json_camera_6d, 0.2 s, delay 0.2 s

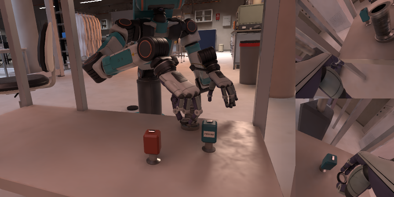R 110 55 588, 5 96 27, 70 16 -70, 28, tips 15 24 122, 23 67 122, 6 69 123, -8 29 69, -17 31 60. L 312 15 909, 5 96 27, -42 -23 88, 93, tips 15 10 122, 21 -103 119, 4 -105 123, -13 -106 119, -28 -102 98. Camera 777, -5 -96 -27
{"right": {"position": [0.110, 0.055, 0.588], "rotation": [0.712, -0.226, 0.664, 0.700, 0.159, -0.696], "gripper": 0.028, "thumb": [0.015, 0.024, 0.122], "index": [0.023, 0.067, 0.122], "middle": [0.006, 0.069, 0.123], "ring": [-0.008, 0.029, 0.069], "little": [-0.017, 0.031, 0.060]}, "left": {"position": [0.312, 0.015, 0.909], "rotation": [-0.907, 0.159, -0.391, -0.419, -0.229, 0.878], "gripper": 0.093, "thumb": [0.015, 0.010, 0.122], "index": [0.021, -0.103, 0.119], "middle": [0.004, -0.105, 0.123], "ring": [-0.013, -0.106, 0.119], "little": [-0.028, -0.102, 0.098]}}

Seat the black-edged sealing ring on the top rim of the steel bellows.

{"right": {"position": [0.132, -0.006, 0.654], "rotation": [0.712, -0.229, 0.664, 0.700, 0.164, -0.695], "gripper": 0.027, "thumb": [0.015, 0.025, 0.122], "index": [0.024, 0.067, 0.123], "middle": [0.006, 0.068, 0.123], "ring": [-0.009, 0.030, 0.072], "little": [-0.017, 0.032, 0.066]}, "left": {"position": [0.312, 0.016, 0.908], "rotation": [-0.907, 0.158, -0.391, -0.419, -0.229, 0.879], "gripper": 0.093, "thumb": [0.015, 0.010, 0.122], "index": [0.021, -0.103, 0.119], "middle": [0.004, -0.105, 0.123], "ring": [-0.013, -0.106, 0.119], "little": [-0.028, -0.101, 0.098]}}
